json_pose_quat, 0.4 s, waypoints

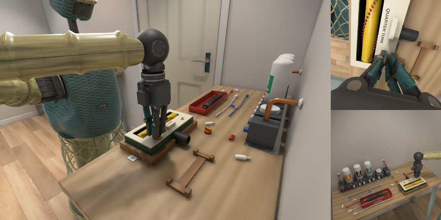R 661 -27 85, 0 0 -100, 100 7 0, 10. Camera 984 -297 335, -66 63 -41, 70 71 -3
{"arm": {"position": [0.661, -0.027, 0.085], "rotation": [0.001, 0.683, 0.730, -0.002], "gripper": 0.010}}

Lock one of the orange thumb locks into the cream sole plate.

{"arm": {"position": [0.662, -0.027, 0.083], "rotation": [0.000, 0.696, 0.718, 0.002], "gripper": 0.034}}
